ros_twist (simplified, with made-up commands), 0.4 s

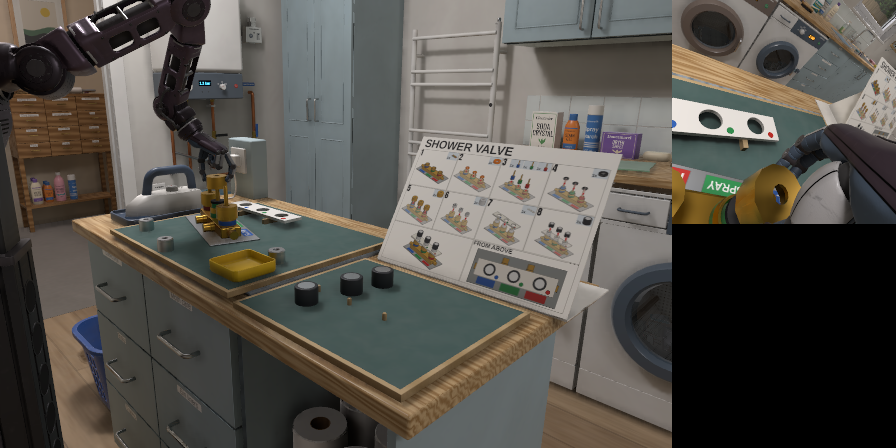R 236 -483 146, 0 0 -100, -26 -97 0, 45, tips 13 11 105, 20 69 105, 5 68 106, -8 36 47, -18 35 43. Base. Camera -1058 -428 372, 93 -26 -27, -27 -96 0

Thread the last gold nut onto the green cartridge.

twist: {linear: {x: 0.002, y: 0.000, z: -0.095}, angular: {x: 0.00, y: 0.00, z: 0.00}}
gripper: {position: 0.030}
thumb: {thumb_x: 0.000, thumb_y: 0.000, thumb_z: 0.000}
index: {index_x: 0.000, index_y: 0.000, index_z: 0.000}
middle: {middle_x: 0.000, middle_y: 0.000, middle_z: 0.000}
ring: {ring_x: 0.000, ring_y: 0.000, ring_z: 0.000}
little: {little_x: 0.000, little_y: 0.000, little_z: 0.000}
cmd_vel: {linear: {x: 0.000, y: 0.000}, angular: {z: 0.000}}
